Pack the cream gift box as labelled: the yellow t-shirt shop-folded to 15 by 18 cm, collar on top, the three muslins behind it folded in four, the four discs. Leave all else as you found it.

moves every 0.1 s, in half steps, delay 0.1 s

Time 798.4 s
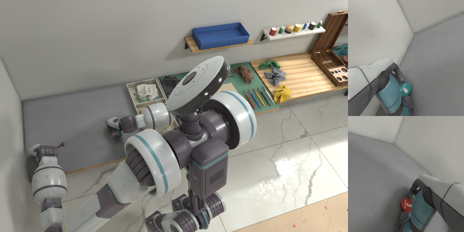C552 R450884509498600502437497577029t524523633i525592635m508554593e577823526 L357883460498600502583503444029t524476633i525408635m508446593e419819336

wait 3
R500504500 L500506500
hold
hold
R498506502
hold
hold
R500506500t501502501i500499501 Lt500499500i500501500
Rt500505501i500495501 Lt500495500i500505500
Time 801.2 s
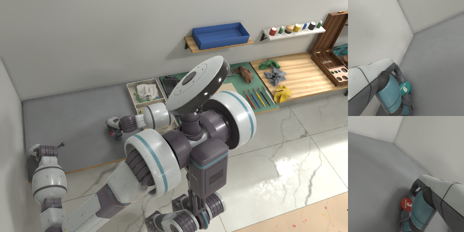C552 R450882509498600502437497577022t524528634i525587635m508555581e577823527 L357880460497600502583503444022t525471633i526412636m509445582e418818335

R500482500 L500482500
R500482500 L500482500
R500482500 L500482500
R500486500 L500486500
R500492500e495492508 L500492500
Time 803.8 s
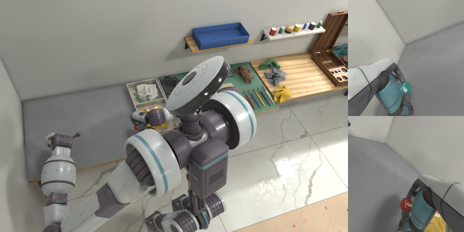C552 R489866510498600503439497579022t524528634i525587635m508555581e615810532 L380866470498600502577503437023t524472634i525413635m509444581e418819337

R572504499498504498500e569474493 L549498518500510500500
R576504500e573468491 L553498520500510500500
R581506496500502500500e577466488 L557500522498510500500
R580506498e577464484 L559498522500510500500
R579508496500502500500e575462483 L561498522500512500500
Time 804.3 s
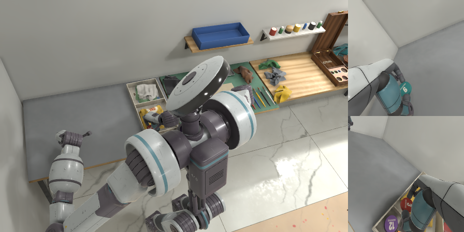C552 R508866509498600502440497580022t524528634i525587635m508555581e634802530 L393865475498600502572503431023t524472634i525413635m509444581e419822340

R572510497e567460485 L561500520500512498500
R566512497500502498500 L557500522500512498500
R554512498500502498500 L553500520500510500500
R546512497 L547500517500510500500
R536514499498502500500 L543500515500510500500
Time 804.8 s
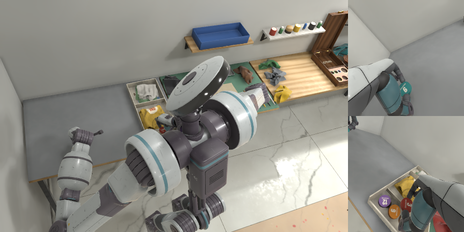C552 R525869509499600503442497581022t524528634i525587635m508555581e649794526 L408865480498600502564503423023t524472634i525413635m509444581e422826343

R528518498 L541500513500508498500
R518522499 L537502511500508498500
R514522501 L531502510500506500500
R508522501 L525500510500506500500
R502520498 L523500508
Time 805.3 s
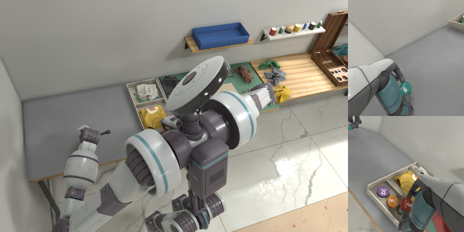C552 R530873509499600502442498582022t524528634i525587635m508555581e653792524 L417865483498600502560503420023t524472634i525413635m509444581e424828346

R498518500 L522500508500504500500
R500518500 L518500505500504500500
R500516500 L514500505500504500500
R500512500 L508500503
hold
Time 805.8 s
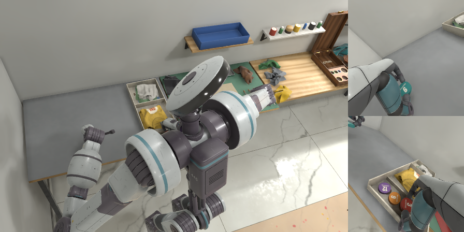C552 R530878508499600502442498582022t524528634i525587635m508555581e652794523 L421865484498600502557503418023t524472634i525413635m509444581e424830347

hold
L500500500
Lt501497499
hold
R502500498
R502500496
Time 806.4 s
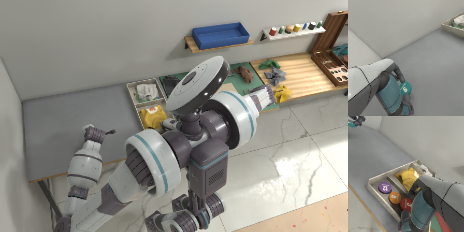C552 R530878508499600502442498582022t524528634i525587635m508555581e652794523 L421865484499600502557503418023t525472634i525413635m509444581e424830347

R503500492t500503498i500497500
R503498492
R502498494
R502500498
hold
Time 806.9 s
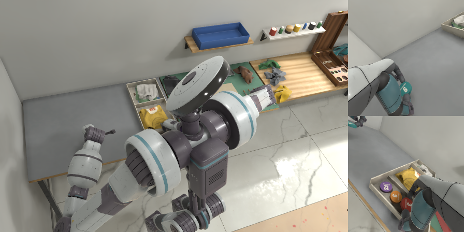C552 R531878507499600502442498581022t524529633i525588636m508555581e653794522 L421865484499600502557503418023t525472634i525413635m509444581e424830347

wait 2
Rt500501500i500498500
Rt500499500i500499500
Ri500501500
hold
Rt500499500i500501500
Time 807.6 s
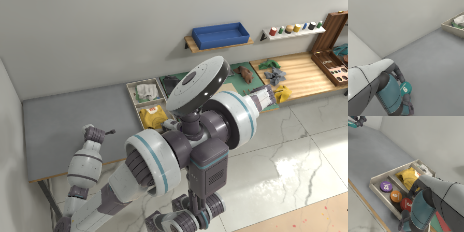C552 R531878507499600502442498582023t524528633i525589636m508555581e653794522 L421865484499600502557503418023t525472634i525413635m509444581e424830347

Rt500498500i500502499m500500502
Rt500498500m500499506
Rt500498500m500500507
Rm500500507
Rm500500506
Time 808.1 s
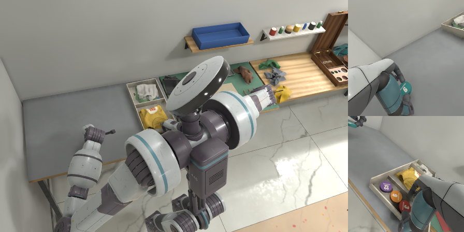C552 R531878507499600502442498581027t524526633i525591635m508555587e653794522 L421865484499600502557503418023t525472634i525413635m509444581e424830347

hold
hold
R500492500m500500501e498492506 L504500500500502500500
R500482500 L510500503
R500468504502500500500 L518500505500502500500
